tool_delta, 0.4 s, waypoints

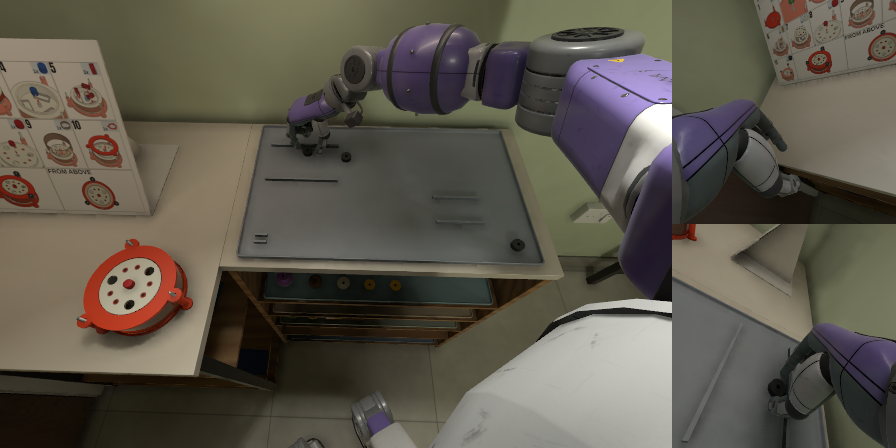R -62 506 494, -5 100 1, -97 -5 24, 18, tips 15 24 125, 15 69 126, 7 43 74, -10 40 66. L -568 400 38, 0 100 0, 63 0 -77, 22, tips 15 -21 124, 15 -72 125, 6 -43 74, -10 -40 66. Base. Head -29 60. Camera 533, 0 86 51, 100 0 0

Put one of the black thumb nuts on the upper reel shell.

R501499508500500500498t500502500i500497500m500500499r500500500 L500500500500500500499t500500500i500501500m500500500r500500500 B500500500 E500500
